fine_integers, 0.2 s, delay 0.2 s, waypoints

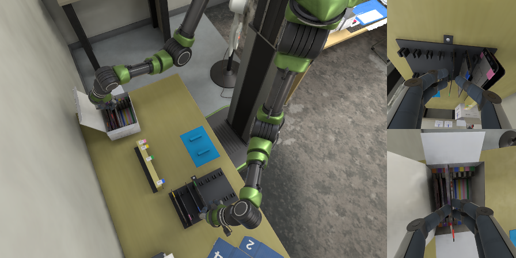R 650 -213 952, -12 -15 -98, -98 19 9, 0, tips 0 -8 144, 12 7 146, -12 6 146. L 515 413 903, -4 -45 -89, 99 -11 1, 13, tips 0 16 145, 12 -15 147, -12 -14 146. Base. Camera 673 537 1963, -25 -38 -89, -84 55 0
65015,-21337,95161,18804,-22721,566,0,0,-760,14445,1152,655,14564,-1152,566,14612,51509,41251,90304,20694,18566,-4866,1279,0,1556,14521,1152,-1466,14676,-1151,-1400,14640,0,0,0

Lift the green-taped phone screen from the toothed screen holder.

65177,-20946,91835,18875,-22820,656,0,0,980,13548,1151,-847,13778,-1152,-1226,13621,51617,41230,88088,20746,18449,-4927,0,0,909,14526,1152,-578,14690,-1152,-680,14652,-4,53,1
